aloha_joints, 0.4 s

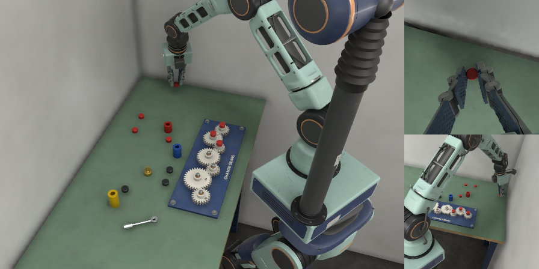R joints -9 44 -2 87 -11 36 38, 658 41 51, 25 -11 -96, -38 -92 0, 19. Torso joints 363. Camera -399 715 992, 57 -43 -70, -59 -81 2
[-0.154, 0.765, -0.039, 1.518, -0.195, 0.626, 0.664, 0.14, 0.363]

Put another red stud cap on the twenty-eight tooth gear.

[-0.256, 0.538, -0.076, 1.793, -0.207, 0.593, 0.766, 0.00, 0.363]
